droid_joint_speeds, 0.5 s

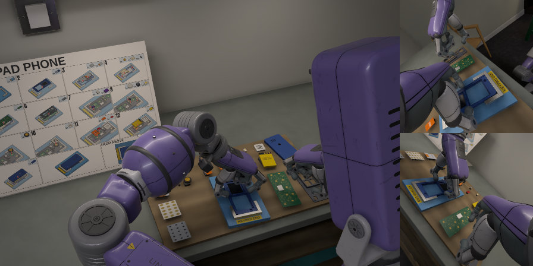R joints 133 55 -76 144 71 -87 73, 422 -104 46, -1 0 -100, 96 28 0, 26, tips 16 19 107, 16 75 108, 6 44 75, -10 40 66. L joints 132 38 -86 99 119 -71 -40, 482 33 19, -6 6 -100, 17 98 5, 28, tips 17 -18 107, 16 -77 108, 6 -44 63, -10 -42 56. Torso joints 239. Base. Camera -103 397 761, 71 -32 -63, -41 -91 0

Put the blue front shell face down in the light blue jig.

[0.00, 0.00, 0.00, 0.00, 0.00, 0.00, 0.00, 0.73, 0.000, 0.000, 0.000, 0.000, 0.000, 0.000, 0.000, 0.000, 0.000, 0.000, 0.000, 0.000, -0.01, 0.00, 0.00, 0.00, 0.00, 0.00, 0.00, 0.69, 0.001, 0.017, 0.005, -0.002, -0.019, 0.005, 0.000, 0.000, 0.000, 0.000, 0.000, 0.000, 0.000, 0.000, 0.000, 0.000]
